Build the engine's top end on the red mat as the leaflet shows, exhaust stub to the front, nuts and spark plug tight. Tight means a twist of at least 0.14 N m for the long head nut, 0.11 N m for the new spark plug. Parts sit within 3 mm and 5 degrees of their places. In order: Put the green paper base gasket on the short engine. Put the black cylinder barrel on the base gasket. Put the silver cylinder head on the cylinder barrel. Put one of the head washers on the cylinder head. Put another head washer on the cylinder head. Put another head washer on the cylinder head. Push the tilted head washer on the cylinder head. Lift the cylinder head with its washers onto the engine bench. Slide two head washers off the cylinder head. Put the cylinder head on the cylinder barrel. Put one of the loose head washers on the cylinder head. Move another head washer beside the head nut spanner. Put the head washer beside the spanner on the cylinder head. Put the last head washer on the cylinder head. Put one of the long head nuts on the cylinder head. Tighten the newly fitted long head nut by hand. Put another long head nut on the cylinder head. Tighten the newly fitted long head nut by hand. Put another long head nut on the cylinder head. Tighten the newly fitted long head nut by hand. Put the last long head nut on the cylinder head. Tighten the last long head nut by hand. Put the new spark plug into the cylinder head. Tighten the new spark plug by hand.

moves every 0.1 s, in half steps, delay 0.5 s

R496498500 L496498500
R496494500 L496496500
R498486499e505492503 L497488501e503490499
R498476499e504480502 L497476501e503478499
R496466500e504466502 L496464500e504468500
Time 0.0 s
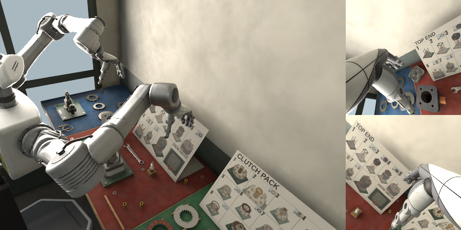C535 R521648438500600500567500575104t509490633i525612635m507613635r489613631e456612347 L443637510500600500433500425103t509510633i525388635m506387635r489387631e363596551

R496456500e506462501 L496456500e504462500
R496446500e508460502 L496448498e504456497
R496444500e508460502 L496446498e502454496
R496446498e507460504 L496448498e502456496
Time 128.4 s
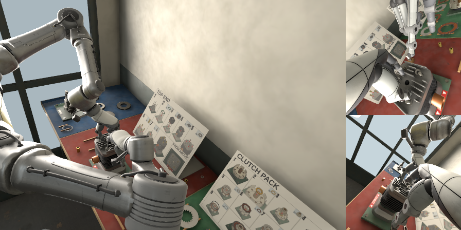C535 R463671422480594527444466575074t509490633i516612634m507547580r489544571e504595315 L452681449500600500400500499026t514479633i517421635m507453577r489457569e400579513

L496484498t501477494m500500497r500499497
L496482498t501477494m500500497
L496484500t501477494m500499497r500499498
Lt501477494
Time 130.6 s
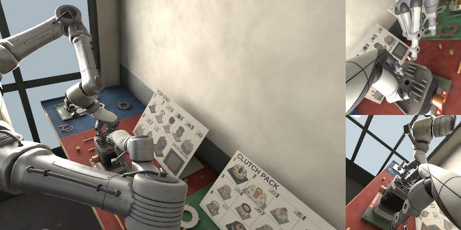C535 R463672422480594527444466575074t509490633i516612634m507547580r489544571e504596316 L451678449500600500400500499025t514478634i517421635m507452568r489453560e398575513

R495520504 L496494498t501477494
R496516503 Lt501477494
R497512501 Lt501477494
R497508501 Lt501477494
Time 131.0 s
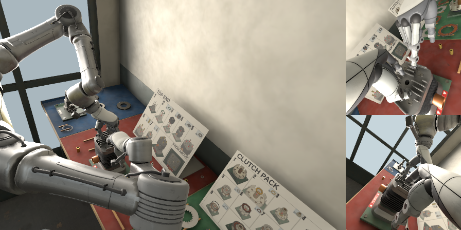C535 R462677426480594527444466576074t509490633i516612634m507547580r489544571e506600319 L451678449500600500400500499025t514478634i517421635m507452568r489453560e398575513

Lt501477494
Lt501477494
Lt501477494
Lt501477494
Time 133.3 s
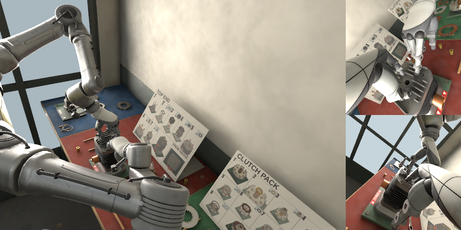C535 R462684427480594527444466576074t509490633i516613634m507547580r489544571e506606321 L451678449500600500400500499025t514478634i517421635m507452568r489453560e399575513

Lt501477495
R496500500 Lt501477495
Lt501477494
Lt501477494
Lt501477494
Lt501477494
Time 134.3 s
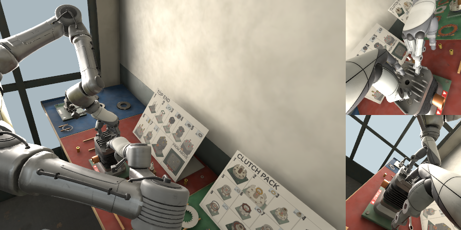C535 R462684427480594527444466576074t509490633i517612634m507547580r489544571e506607321 L451678448500600500400500499025t514478634i517421635m507452568r489453560e399575513

Ri499497501 Lt501477494
Ri500496501 Lt501477494
Ri500495501 Lt501477494
Ri500495501 Lt501477495
R498498499500500500500i500495501 Lt501477495
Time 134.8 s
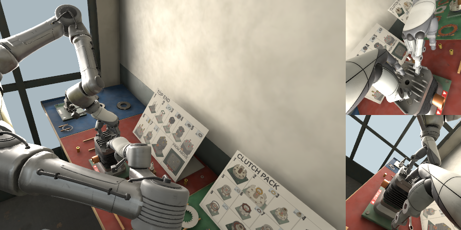C535 R462684427480594527444466576073t509490633i516612634m507547580r489544571e506607321 L451678449500600500400500499025t514478634i517421635m507452568r489453560e399575513

Ri500494502 Lt501477494
Ri500493502 Lt501477494
Ri500493502 Lt501477494
R496500500i500493501 Lt501477494
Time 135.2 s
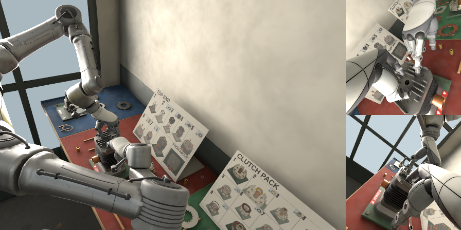C535 R462684427480594528444466576072t509490633i516609635m507547580r489544571e506607321 L451678448500600500400500499025t514478634i517421635m507452568r489453560e399575513

Ri500493501 Lt501477494
Lt501477494
Lt501477494
Ri500493502 Lt501478494
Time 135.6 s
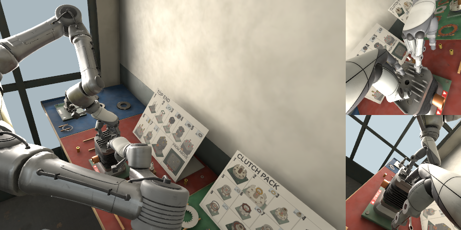C535 R462684427480594528444466576071t509490633i517607636m507547580r489544571e506607321 L451678448500600500400500499025t514478634i517421635m507452568r489453560e399575513

Lt501478494
Ri500492502 Lt501478494
Ri500493501 Lt501478495
Lt501478495
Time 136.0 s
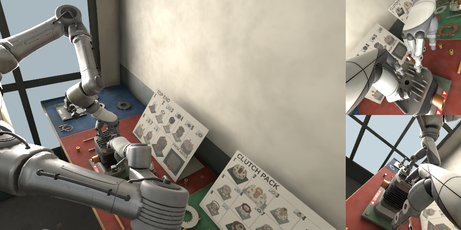C535 R462684427479594528445465576070t509490633i516605636m507547580r489544571e506607321 L451678449500600500400500499025t514478634i517421635m507452568r489453560e399575513

Ri500494501 Lt501478495
Ri500495501 Lt501478495
Lt501477495
Lt502477495
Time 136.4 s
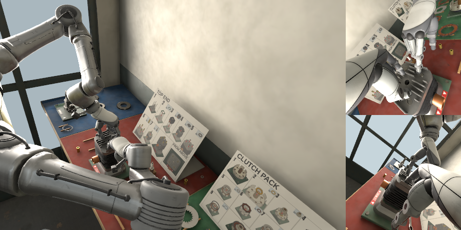C535 R462684427479594528445465576070t509490633i516605636m507547580r489544571e506607321 L451678448500600500400500499025t514478634i517421635m507452568r489453560e399575513

Lt502477494
Ri501495501 Lt502477494
Lt502478494
Lt502478494
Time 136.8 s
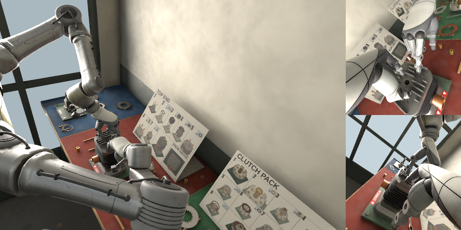C535 R462684427479594528445465576070t509490633i516605636m507547580r489544571e506607321 L451678448500600500400500499025t514478634i517421635m507452568r489453560e399575513

Lt502478494
Lt502478495
Ri500495501 Lt502478495
Lt502478495
Lt502478495
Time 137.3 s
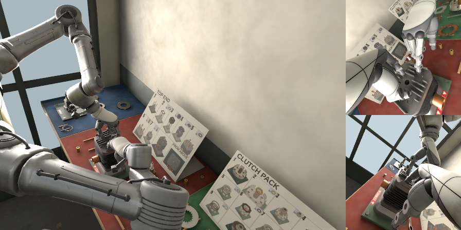C535 R462684427479594528445465576070t509490633i517605636m507547580r489544571e506607321 L451678448500600500400500499025t514478634i517421635m507452568r489453560e399575513

Lt502477495
Lt502477495
Lt502477494
Lt502477494
Lt502477494
Lt502478494
Lt502478494
Lt502478495
Lt502478495
Lt502478495
Lt502477495
Lt502477495
Lt502477494
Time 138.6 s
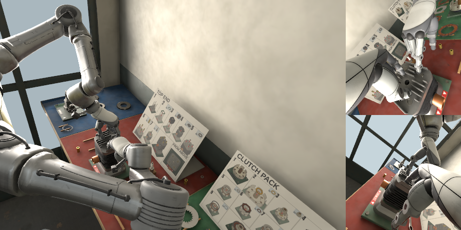C535 R462684427479594528445465576070t509490633i517605636m507547580r489544571e506607321 L451678448500600500400500499025t514478634i517421635m507452568r489453560e399575513

Lt502477494
Ri500494501 Lt502477494
Lt502478494
Lt502478494
R498500499 L496492500t502478495
Lt502478495
R496500500 Lt502478495
R494500499 L497494501t502478495
R492500498 Lt502478495
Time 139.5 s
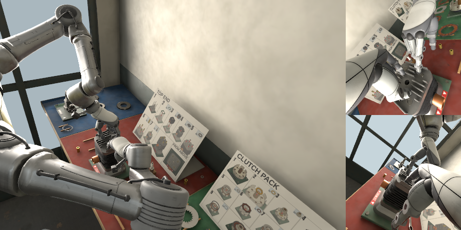C535 R462684427479594528445465576070t509490633i516605636m507547580r489544571e506607321 L451678448500600500400500499025t514477634i517421635m507452568r489453560e399575513

R490500497 Lt502477494
R488500496 Lt502477494
Ri501495501 Lt502477494
R490502497 Lt502477494
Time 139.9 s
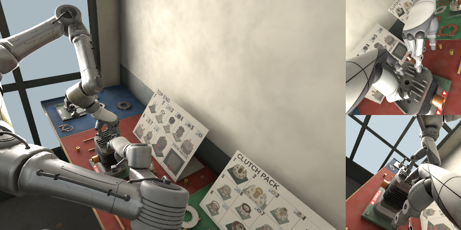C535 R462684427479594528445465576070t509490633i516604636m507547580r489544571e506607321 L451677448500600500400500499025t514478634i517421635m507452568r489453560e399575513

R490502497 Lt502477494
Ri502495501 Lt502477494
Lt502477494
R494502499i502496501 Lt502477494
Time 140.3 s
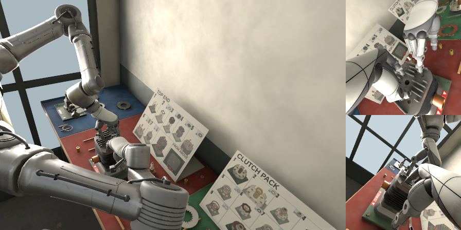C535 R461684426480594528445465576069t509490633i516603636m507547580r489544571e506607320 L452677449500600500400500499025t514478634i518421635m507452568r489453560e398575513

Ri502496501 Lt503477494
Lt503477494
Lt503477494
L496494500t503477495
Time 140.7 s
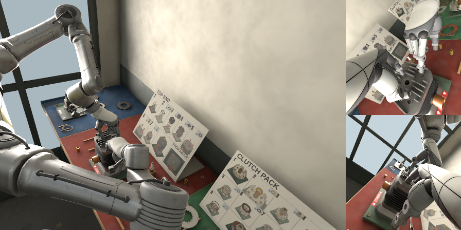C535 R460684426480594528445465576069t509490633i516603636m507547580r489544571e506607320 L452677449500600500400500499025t514478634i518421635m507452568r489453560e398575513

Ri502496501 Lt503477495
Lt503477494
Lt503477494
Lt503477494
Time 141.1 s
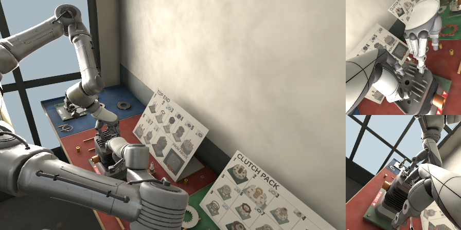C535 R460684426479594528445465576069t509490633i516603636m507547580r489544571e506607320 L452677449500600500400500499025t514478634i518421635m507452568r489453560e398575513

Lt503477494
Lt503477494
Lt503477495
Ri501497501 Lt503477495
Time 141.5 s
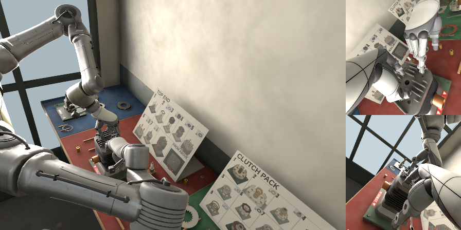C535 R460684426479594528445465576069t509490633i517603636m507547580r489544571e506607320 L451677448500600500400500499025t514478634i518421635m507452568r489453560e398575513

Lt503477494
Lt503477494
Lt503477494
Ri501498500 Lt503477494
Ri501499500 Lt503477494
hold
Ri501499500
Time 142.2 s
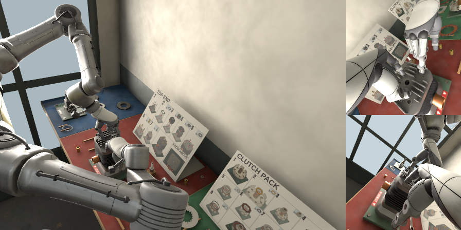C535 R460684426479594528445465576069t509490633i517603637m507547580r489544571e506607320 L451677448500600500400500499025t514478634i518421635m507452568r489453560e398575513

hold
Ri500499500
hold
Ri500498501
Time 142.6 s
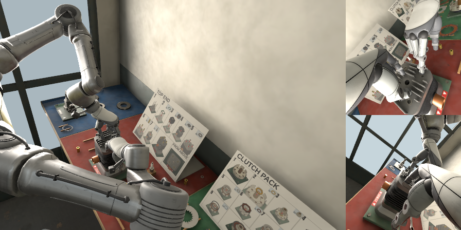C535 R460684426479594528445465576069t509490633i517603636m507547580r489544571e506607320 L451677448500600500400500499025t514478634i518421635m507452568r489453560e398575513

hold
Ri501497501
hold
R495500502i501498500 L497494501
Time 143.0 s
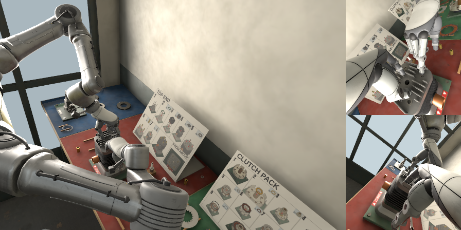C535 R460684426479594528445465576069t509490633i517604636m507547580r489544571e506607320 L451677449500600500400500499025t514478634i518421635m507452568r489453560e398575513

Ri501499500 L497492501
hold
R497500501 L496492500
hold
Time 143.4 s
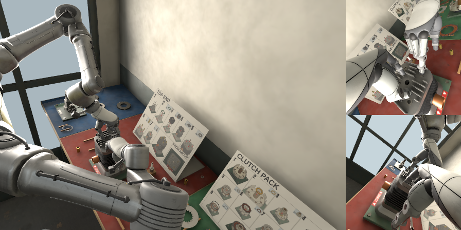C535 R460684426479594528445465576069t509490633i517603637m507547580r489544571e506607320 L451677448500600500400500499025t514478634i518421635m507452568r489453560e398575513

Ri500499500 L497492501
hold
Ri499498500
hold
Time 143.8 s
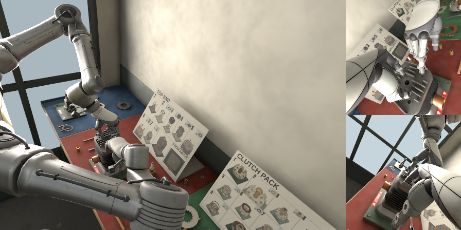C535 R460683426480594528445465576069t509490633i517603636m507547580r489544571e506607320 L451677448500600500400500499025t514478634i518421635m507452568r489453560e398575513

Ri500497501
hold
Ri500497501
Ri500497501
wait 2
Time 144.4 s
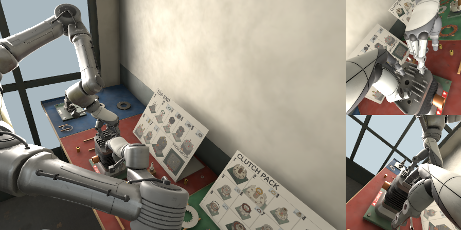C535 R460683426480594528445465576069t509490633i517603636m507547580r489544571e506607320 L452677448500600500400500499025t514478634i517421635m507452568r489453560e398575513

R495500502i500498500
R494500503i500499500
hold
R494500503i500501500
R494500503
hold
R496500503i501501500
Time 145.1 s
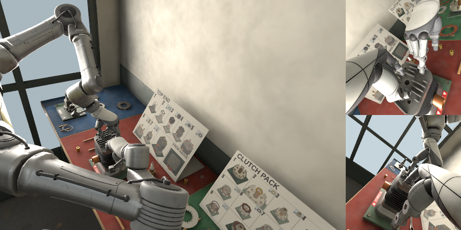C535 R460683426479594528445465576069t509490633i516602637m507547580r489544571e506607320 L452677448500600500400500499025t514478634i517421635m507452568r489453560e398575513

hold
Ri500501499
Ri500501499
hold
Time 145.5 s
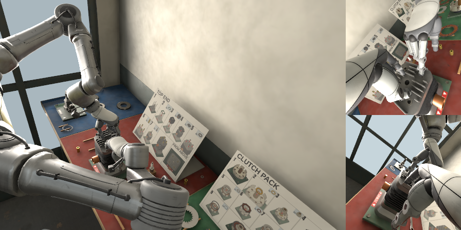C535 R459683426479594528445465576069t509490633i516604636m507547580r489544571e506607321 L452677448500600500400500499025t514478634i517421635m507452568r489453560e398575513

hold
R495500502i500499500
Ri500498501
Ri500497501
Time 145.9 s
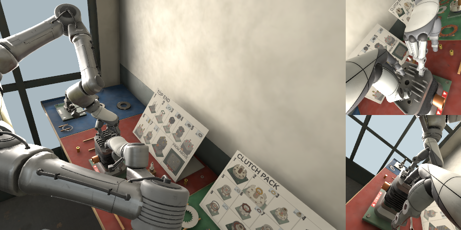C535 R459683426479594528445465576070t509490633i517605636m507547580r489544571e506607321 L452677448500600500400500499025t514478634i517421635m507452568r489453560e398575513

R495498502i500496501
Ri500496501
hold
R497500501i500497501
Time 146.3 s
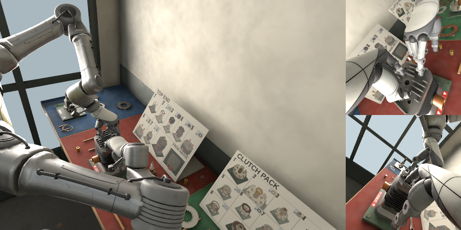C535 R459684427480594528445466576070t509490633i517606635m507547580r489544571e507607321 L452677448500600500400500499025t514478634i517421635m507452568r489453560e398575513

hold
hold
hold
Ri501498500
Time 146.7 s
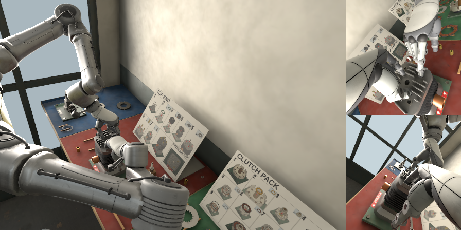C535 R459683427480594528445466576069t509490633i516604636m507547580r489544571e507607321 L452677448500600500400500499025t514478634i517421635m507452568r489453560e398575513

Ri501499500
Rt501505501i500500501
Rt501507501i499503500
Ri499503499
Rt501504500
Rt499502501i500497501m500500499r500500499
Rt499504501i500493502m500500496r500500497
Rt499504501 L496494500
Rt499504500i500493501m500500497r500500497
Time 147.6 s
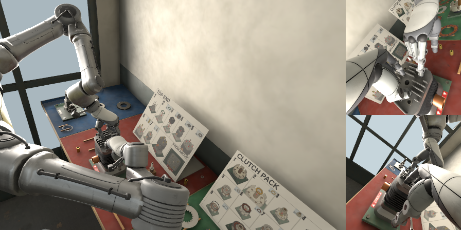C535 R459683427480594528445465576065t509494634i517605636m507547580r489544571e507607321 L452677448500600500400500499025t514478634i517421635m507452568r489453560e398575513

Rt499503500m500500497r500500497
Rt499501500m500500497r500500497
Rt499501500m500500497r500500497
Rt499501500m500500497r500501497
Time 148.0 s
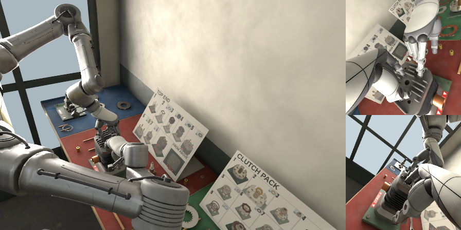C535 R459683427480594528445466576061t510499635i516605636m507547577r489544569e507607322 L452677448500600500400500499025t514478634i517421635m507452568r489453560e398575513

Rt499501500m500500497
Rt499500500m500501497r500501498
Rt499500500r500501498
Rt499500500
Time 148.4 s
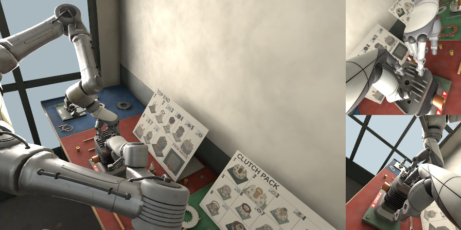C535 R459683427480594528445465576056t511502635i516602637m507547574r489544566e507607322 L452677448500600500400500499025t514478634i517421635m507452568r489453560e398575513

Rt499500500
Rt499500500
Rt499500500
Rt499501500
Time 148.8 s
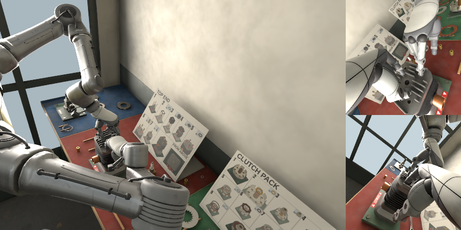C535 R459683427479594528445465576056t511503635i516602637m507548570r489545562e507607322 L452677448500600500400500499025t514478634i517421635m507452568r489453560e398575513

Rt499501500
Rt499501500
Rt499500500
Rt499500500
Rt499500500
Rt499500499
Rt499500499
Rt499500500
Rt499501500i501495500
Rt499501500
Rt499501500
Rt499501500i500495501
Rt499494499i500503500m500499503r500499503
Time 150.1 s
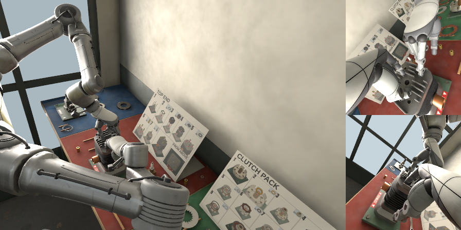C535 R459683427479594528445465576056t511503635i516602637m507548569r489545562e507607322 L452677448500600500400500499025t514478634i517421635m507452568r489453560e398575513

R497496501t499495498i500503499m500499510r500498509
R497490501i500503499r500498509
R496482500i500502499 Lt505477495i501524494
R496478498i500501500m499500503 Lt505477495
R503474490i500499500 Lt506477495
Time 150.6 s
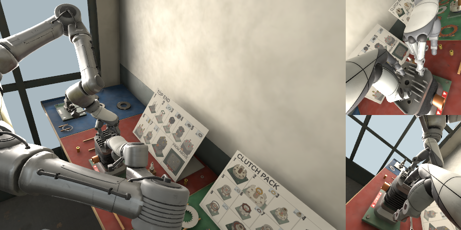C535 R459683427479594528445465576055t511504635i516601636m507548569r489545562e507607321 L452677448500600500400500499025t514478634i517421635m507452568r489453560e398575513

R507472486m500500501 Lt505477495
R508476484
R506482489
R501488494
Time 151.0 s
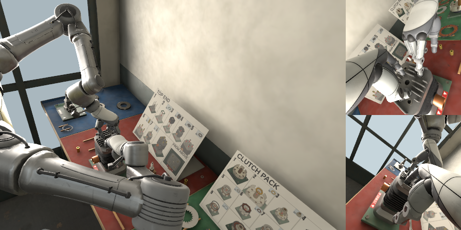C535 R459681427480594528445466576061t510499633i516605635m507547579r489543571e506604321 L452677449500600500400500499025t514478634i516421635m507452568r489453560e398574513

hold
hold
Rt500501500i500499500
Rt500497500i500503500
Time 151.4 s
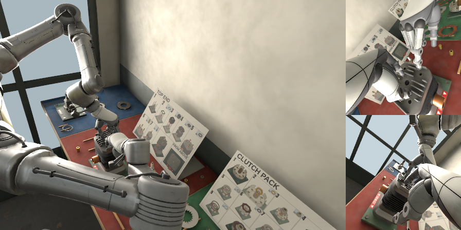C535 R461676424480594528445466576060t510499633i516603635m507547581r489543571e505600318 L452677448500600500400500499025t514478634i515421635m507452568r489453560e398574513

Rt499494501i500507500
Rt499491500i500509499
hold
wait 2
R496502503
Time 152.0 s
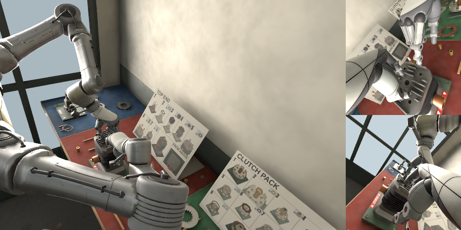C535 R461675424480594528445466576063t510497633i516605635m507547581r489543571e505599317 L452677448500600500400500499025t514478634i515421635m507452568r489453560e398574513

R495508504
R496516507
R495520509
R495520509 Lt503477494i504524493
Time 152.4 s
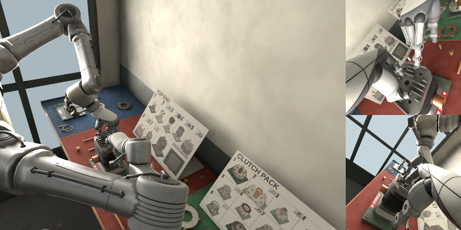C535 R461675424480594528445466576074t509490633i516613634m507547581r489543571e505599317 L452677448500600500400500499025t514478634i515421635m507452568r489453560e398574513

R495518506 Lt503477494
R496516503 Lt503477494
R496512500 Lt503477495
R496508500 Lt503477495
